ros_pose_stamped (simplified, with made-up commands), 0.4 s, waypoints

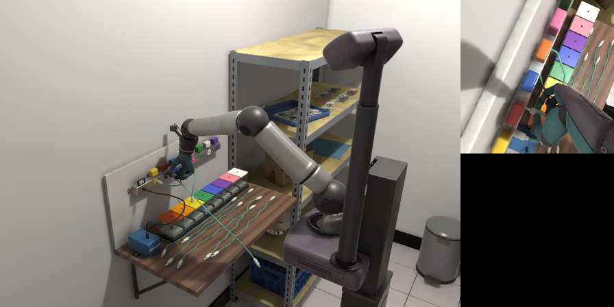R 710 52 1068, 29 67 -68, -3 -70 -71, 0, tips 17 36 106, 20 56 108, 6 46 62, -10 44 55, -22 42 51. Base. Camera -328 1153 1854, 51 -76 -41, -83 -56 0
pose: {position: {x: 0.7096, y: 0.0525, z: 1.0682}, orientation: {x: -0.914, y: 0.071, z: -0.131, w: 0.378}}
gripper: {position: 0.0003}
thumb: {thumb_x: 0.0168, thumb_y: 0.0357, thumb_z: 0.1061}
index: {index_x: 0.0199, index_y: 0.0564, index_z: 0.1083}
middle: {middle_x: 0.0064, middle_y: 0.0457, middle_z: 0.0625}
ring: {ring_x: -0.0100, ring_y: 0.0437, ring_z: 0.0553}
little: {little_x: -0.0220, little_y: 0.0417, little_z: 0.0505}
base: {forward: 0.0000, left: 0.0000, turn_left: 0.000}

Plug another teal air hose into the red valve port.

pose: {position: {x: 0.7180, y: 0.0523, z: 1.0684}, orientation: {x: -0.913, y: 0.070, z: -0.133, w: 0.378}}
gripper: {position: 0.0000}
thumb: {thumb_x: 0.0195, thumb_y: 0.0501, thumb_z: 0.0979}
index: {index_x: 0.0217, index_y: 0.0425, index_z: 0.0995}
middle: {middle_x: 0.0064, middle_y: 0.0457, middle_z: 0.0621}
ring: {ring_x: -0.0102, ring_y: 0.0436, ring_z: 0.0554}
little: {little_x: -0.0216, little_y: 0.0417, little_z: 0.0506}
